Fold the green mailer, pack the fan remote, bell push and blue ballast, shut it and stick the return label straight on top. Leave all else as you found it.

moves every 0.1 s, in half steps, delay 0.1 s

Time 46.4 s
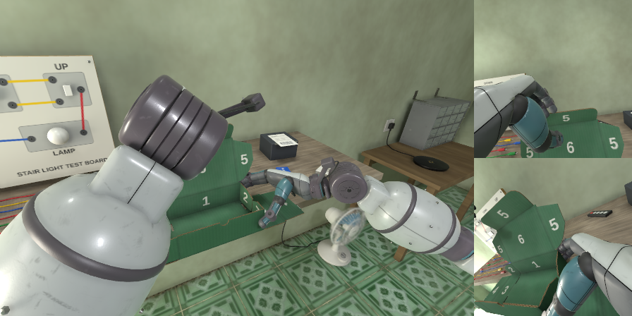C527 R511597374420545461456500590119t518485649i531633648m507633654e665620331 L477547362511574566556551435046t521476653i530410655m506410655e431605251

L482590423487516478500t500512500i500489500m500489500
L486586422487516478500t500512500i500489500m500489500
L489580416489516480500t500512500i500489500m500489500e469566413
L493574412489516480500t501511500i500489500m500489500e471562407
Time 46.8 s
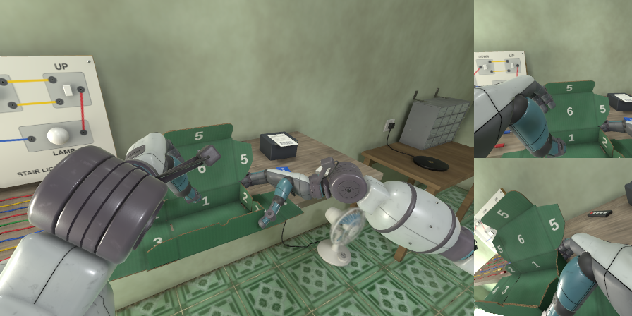C527 R511597374420545461456499590119t517485649i531633648m507633654e665619331 L475564345529575559556537425075t521491653i530396655m506396655e424621236

L497568406489514480500t501511500i500489500m500489500e475558403
L499566404489514478500t500511500i500490500m500489500
L497570406489516478500t500511499i499492500m500489499
L495574416489518478500t500508498i499494500m500489499
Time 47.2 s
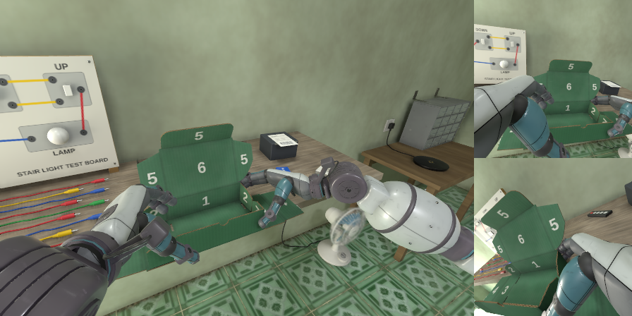C527 R511597374420545461456499590119t517485649i531633648m507633654e665619331 L475578326545573551552524418104t521506654i530381655m506381655e419633216

L486578440489518478500i500494499m500492500
L475576469489516478500i500494498m500495500
L462558509490510484500
L455536541494506492500i500497499
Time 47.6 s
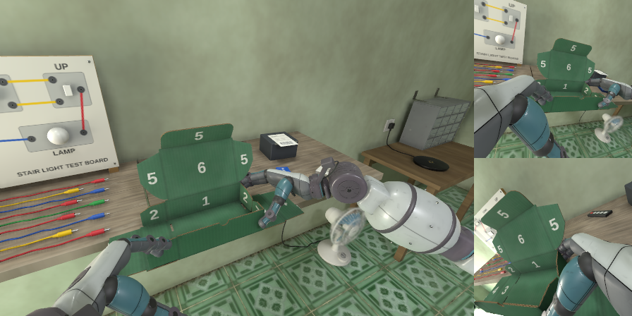C527 R511597374420545461456500590119t517485649i531633648m507633654e665619331 L473593313561568540545511411119t522513652i530373654m506370655e419645197

R500502500 L466516565i500499500
L482508575498502500500
L508502574498506504500
L530502565498508506500i500498499
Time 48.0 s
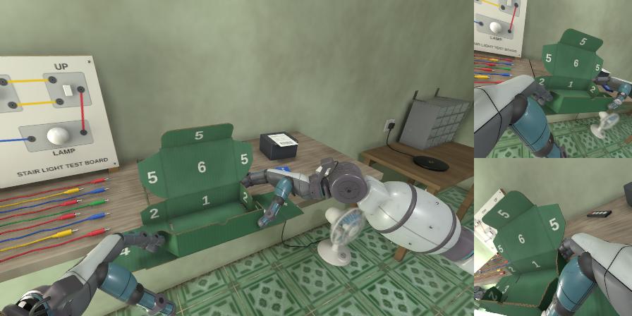C527 R511597374419545462457499590119t518485649i530633648m507633654e665619331 L466597324565567536542507410119t521513652i530372654m506370654e421647202

L553500546500510508500
L565500524500510506500i501498499
L566498500500510506500i502499500
Rm500483501 L557500484498508504500i502501500
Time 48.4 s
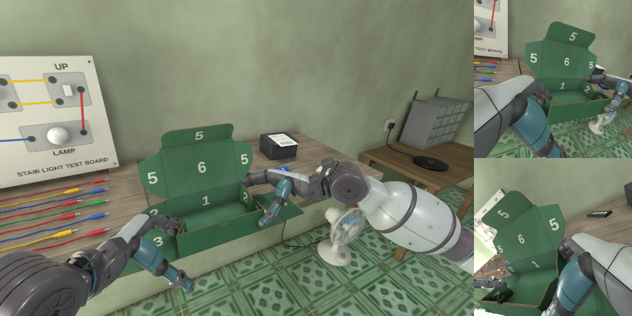C527 R511597374420545462457499590119t518485649i531633648m507633654e665619331 L475598333565570530535508407119t521513652i529370653m506370654e424645215

L541498477500506504500
L525500479
L512500488500502500500i500503501
L504500496i500505502
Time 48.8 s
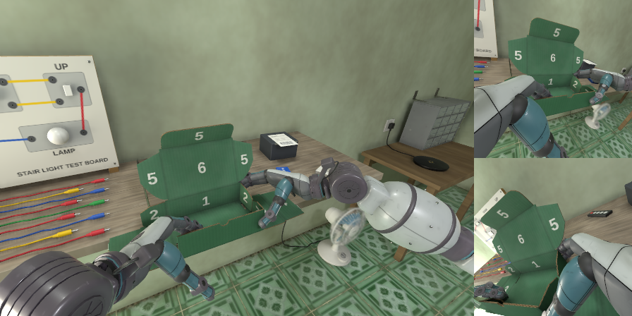C527 R511597374420545461456499590119t517485649i531633648m508633654e665619331 L484598329564572528532508405119t521513652i531370653m506370654e425645217

Li499507502
Li499508502
Li499509502
L500502500i499509502
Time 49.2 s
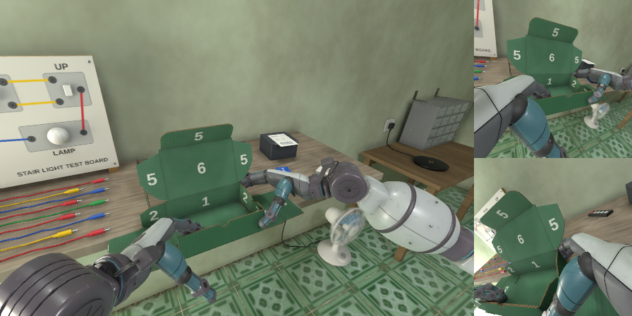C527 R511597374420545461456500590119t517485649i531633648m508633654e665619331 L484598329564572527531508405119t521513652i530374654m506370654e425645217

L490502502500498500500i499510503
L476504503500496498500i499510503
L448504500500494496500i499510502
L424502496502490494500
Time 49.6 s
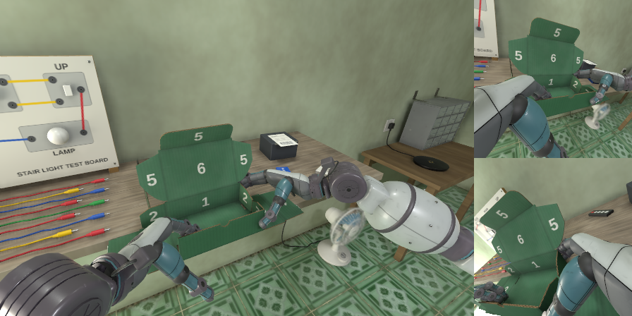C527 R511597374420545460455500589119t517485649i531633648m508633654e665619331 L482598330564572528532508406118t521513652i530381656m506370654e425645216

Rt500509502 L412500483502486492500
L415502475502482494500i500494499
L414500493504480496500i501487498
L415498523504480498500i501485497
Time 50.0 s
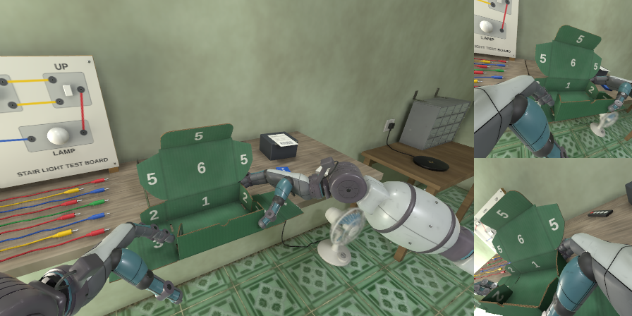C527 R511597374420545461456500590119t518484649i531633648m508633654e665619331 L466598327564568535541507409115t522514652i529386657m506370654e422646206

L416500551502484500500i501490497
L424500568502488500500
L444500576502492500500
L470500579
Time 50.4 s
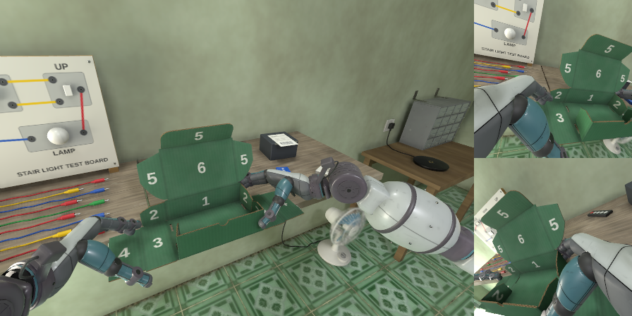C527 R511597374420545461456500590119t518484649i531633648m508633654e665619331 L449597335561567543551509415119t521514652i530375655m506370654e421644207

L512500568
L547500549
L560500514502498502500
L555502480
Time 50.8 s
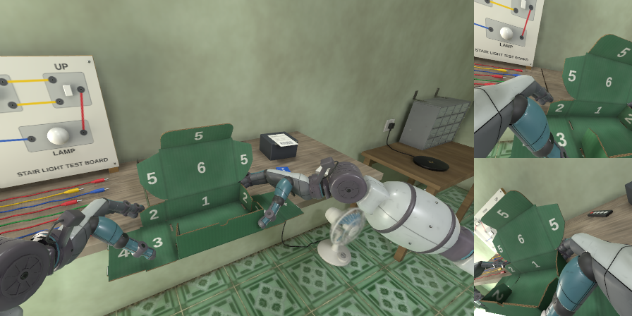C527 R511597374420545461456500590119t518484649i531633648m508633654e665619331 L449598349560566544552509415119t521513652i530376655m506370654e424643218

L551502454500496500500i500494498
L560504448500494500500i500493498
L575502466500488500500i500494498
L586504491500482500500i500496498
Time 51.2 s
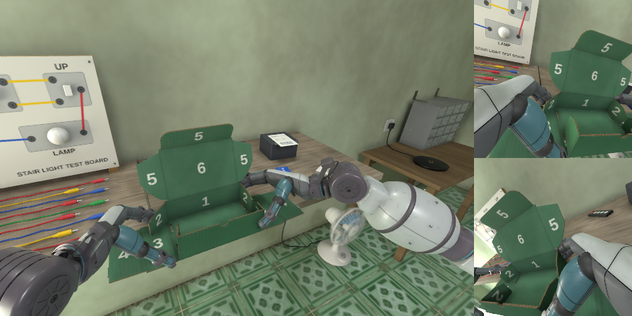C527 R511597374420545461456499590119t518484649i531633648m508633654e665619331 L460598342558566547555510417119t521513652i530371654m506370654e425646214

L589500521500476500500
L585498545500476500500i501504502
L568498558500480502500i503510504
L542500559498484502500i503507503
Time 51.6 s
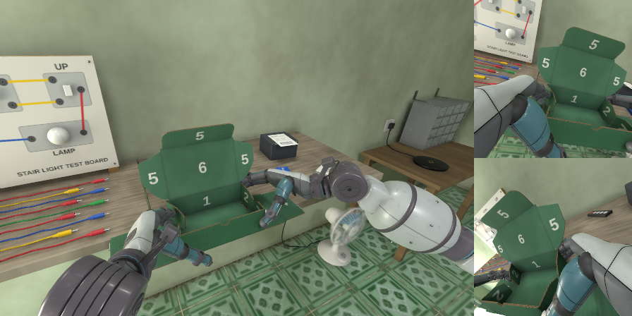C527 R512597374420545461456500590119t518484649i531633648m507633653e665619331 L476598345550566556568510428119t521514652i528365651m506370654e430649224

L521500543i502505502
L507498520500498500500
L490500490500504500500
L475502463500510500500e473502455
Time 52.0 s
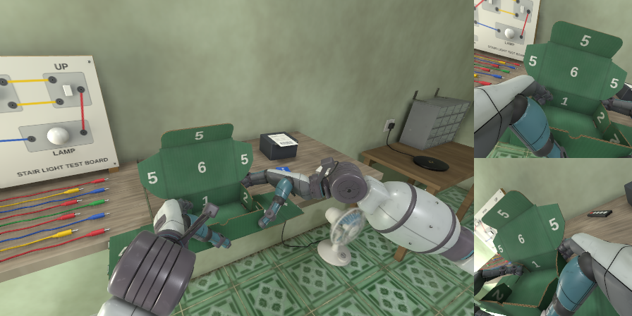C527 R511597374420545461457500590119t519484649i531633648m508633653e665619331 L482598353545567559573509433119t521513652i531373654m506370654e435647234

L450502444500518500500i500499499e456502423
L426502438500526500500i500498499
L410496443500526498500
L407492453500524498500i499498500
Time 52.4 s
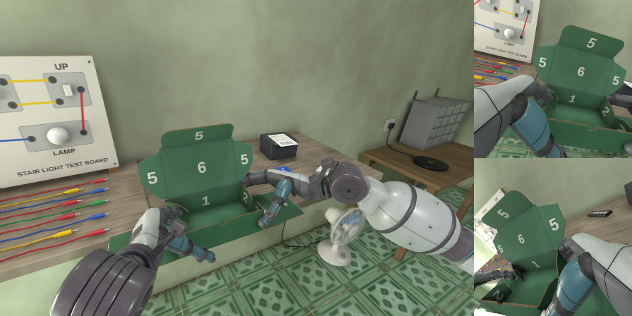C527 R511597374420545462457499590119t519484649i531633648m508633653e665619331 L473598343551567553565510425119t521513652i531373654m506370654e428647221

Rt497510501i500495502 L425488462500516498500
L449486468500508500500
L477492481
L492498494
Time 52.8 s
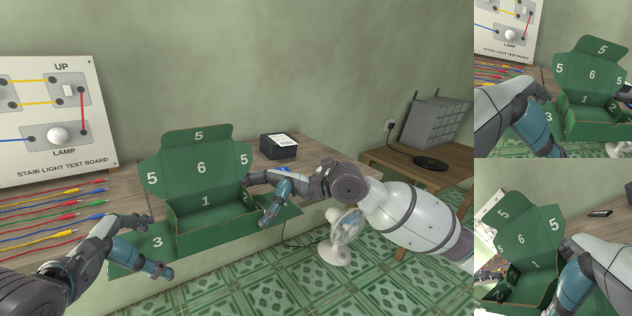C527 R511597374420545461457499590119t518485649i531633648m508633653e665619331 L458596335558566547556510418119t521513652i530371654m506370654e422645208

hold
hold
hold
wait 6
L498500496502504510500t500495501i500503501m500501500
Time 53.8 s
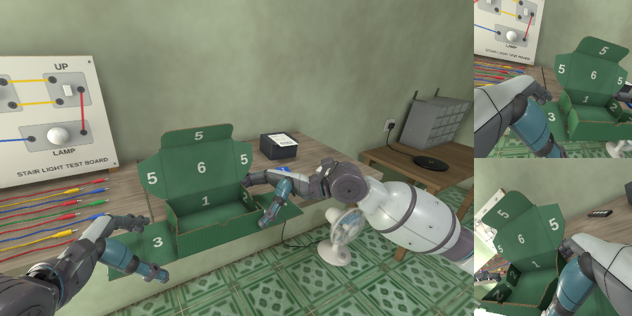C527 R511597374420545461456500590119t518485649i531633648m508633653e665619331 L457596334558567547556510418119t521513652i530371654m506370654e422645208

L494502490505508522500t500490502i500506501m500504500
L488504484507512538500t500488501i500509501m500508500
L487506480508516550500t500488501i500510500m500510500
L487504476510518556500t500488500i500510500m500511500
